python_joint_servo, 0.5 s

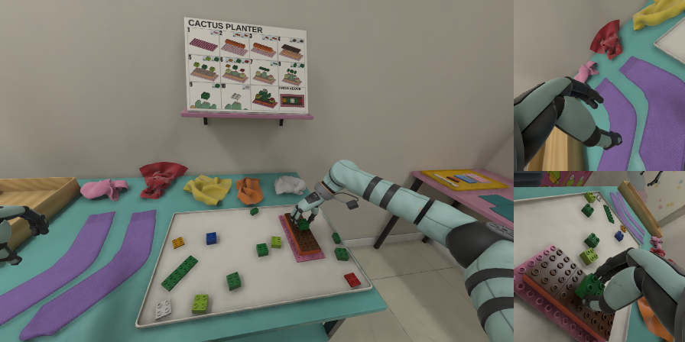R joints 70 72 -54 79 146 -88 -45, 559 -299 70, 1 -1 -100, 6 100 -1, 26, tips 13 19 104, 18 57 105, 4 58 105. L joints 138 98 -122 119 -120 64 -141, 522 336 187, 0 0 -100, -100 -8 0, 53, tips 13 -6 104, 18 -72 106, 3 -72 105. Torso joints 165. Base. Head -15 18. Camera 209 -24 503, 83 -24 -51, -25 -97 6
right.servo_j([1.225, 1.260, -0.939, 1.376, 2.551, -1.533, -0.786])
right.gripper.move(0.026)
right.move_thumb(0.013, 0.019, 0.104)
right.move_index(0.018, 0.057, 0.105)
right.move_middle(0.004, 0.058, 0.105)
left.servo_j([2.401, 1.715, -2.130, 2.082, -2.089, 1.117, -2.455])
left.gripper.move(0.053)
left.move_thumb(0.013, -0.006, 0.104)
left.move_index(0.018, -0.072, 0.106)
left.move_middle(0.003, -0.072, 0.105)
torso.move(0.165)
base.move(0.000, 0.000, 0.000)
head.move(-0.257, 0.310)

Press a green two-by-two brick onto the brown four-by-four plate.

right.servo_j([1.214, 1.235, -0.944, 1.348, 2.548, -1.536, -0.799])
right.gripper.move(0.011)
right.move_thumb(0.015, 0.043, 0.097)
right.move_index(0.017, 0.042, 0.101)
right.move_middle(0.004, 0.049, 0.102)
left.move_thumb(0.013, -0.007, 0.105)
head.move(-0.257, 0.311)
